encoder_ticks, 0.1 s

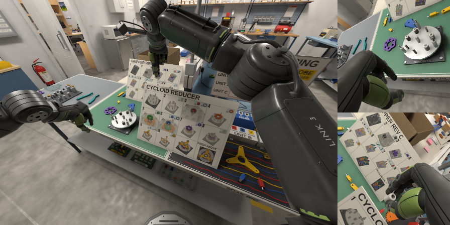R joints 114 -3 -88 49 79 -82 49, 611 56 1198, 0 0 -100, 100 6 0, 7, tips 15 34 124, 24 56 126, 6 56 125, -10 42 58, -22 41 53. L joints 84 83 -74 126 66 -75 53, 433 344 1032, 1 0 -100, -99 -14 -1, 12, tips 15 -28 125, 15 -66 126, 6 -44 74, -10 -40 66, -21 -39 59. Torso joints 423. Base. Head 0 41. Camera 107 -3 1400, 75 0 -66, 0 -100 0
3340,2011,1051,2602,2950,1115,2608,7,15,34,124,24,56,126,6,56,125,-10,42,58,-22,41,53,3008,2987,1202,3479,2798,1195,2651,12,15,-28,125,15,-66,126,6,-44,74,-10,-40,66,-21,-39,59,423,0,0,2048,2048,2518

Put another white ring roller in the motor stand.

3341,2016,1050,2612,2949,1112,2612,0,16,40,122,23,53,124,6,53,124,-10,43,58,-22,41,53,3010,2988,1203,3484,2798,1192,2655,11,15,-28,125,15,-65,126,6,-44,73,-10,-40,66,-21,-39,59,423,8,44,2096,2050,2517
